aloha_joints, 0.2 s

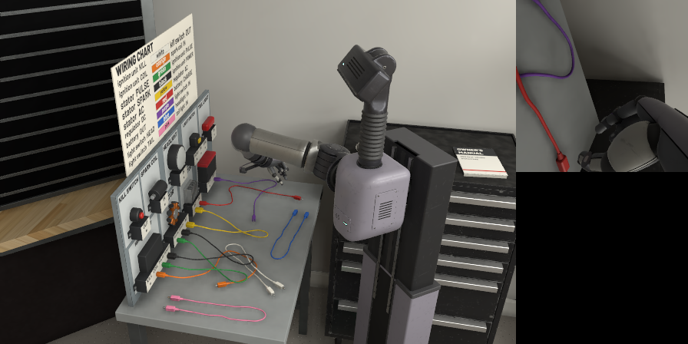R joints 103 41 -61 90 10 -39 52, 21 -575 69, -38 42 -82, -74 -67 0, 17, tips 13 19 104, 13 60 105, 5 37 62, -8 34 56. Torso joints 789. Base. Camera 836 1043 1122, -35 -80 -49, -91 40 -1
[1.804, 0.718, -1.072, 1.566, 0.177, -0.683, 0.901, 0.21, 0.013, 0.019, 0.104, 0.013, 0.060, 0.105, 0.005, 0.037, 0.062, -0.008, 0.034, 0.056, 0.789, 0.000, 0.000, 0.000]

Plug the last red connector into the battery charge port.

[1.659, 0.754, -0.962, 1.469, 0.133, -0.827, 0.933, 0.20, 0.013, 0.018, 0.104, 0.012, 0.060, 0.105, 0.005, 0.037, 0.062, -0.008, 0.034, 0.056, 0.789, 0.000, 0.000, 0.000]
